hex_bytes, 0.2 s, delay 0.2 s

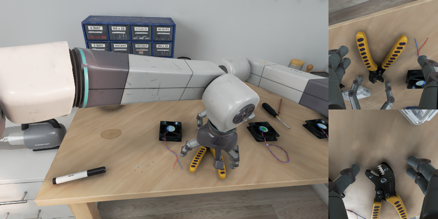R 200 446 483, 0 100 0, 93 0 -36, 83, tips 0 -51 146, 12 49 147, -12 50 147. L 143 407 332, 6 97 24, -98 1 19, 122, tips 0 71 145, 12 -68 146, -12 -68 147. Camera 465, 2 59 81, 100 -4 0

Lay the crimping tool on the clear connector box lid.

7128147EC8028327C95628008008008008008008008008008D99A86F78008008000F6800800800800800800800800800
